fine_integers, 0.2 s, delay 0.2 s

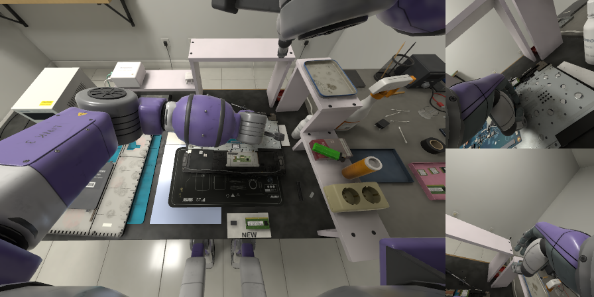R 481 -124 337, 38 -16 -91, 84 -34 42, 24, tips 15 28 124, 24 67 125, 6 66 125, -10 40 66. L 484 -93 15, 5 0 -100, -99 9 -5, 4, tips 18 -33 106, 18 -62 108, 6 -43 74, -10 -40 66. Base. Head 0 63. Camera 165 0 500, 45 0 -89, 0 -100 0
48075,-12422,33652,22913,15463,3307,2389,1514,2765,12398,2427,6671,12501,636,6636,12493,-993,4029,6624,48392,-9254,1499,-20980,22897,-600,423,1755,-3349,10619,1814,-6196,10794,630,-4348,7391,-990,-4020,6622,0,0,0,-14,10986

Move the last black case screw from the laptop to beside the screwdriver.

48073,-12402,33656,22912,15463,3305,2377,1509,2759,12399,2426,6642,12546,635,6680,12455,-992,4029,6633,48652,-9073,1457,-20930,22942,-597,508,1741,-3173,10711,1714,-5997,10795,632,-4354,7360,-994,-4049,6560,-1,1,0,-20,10968
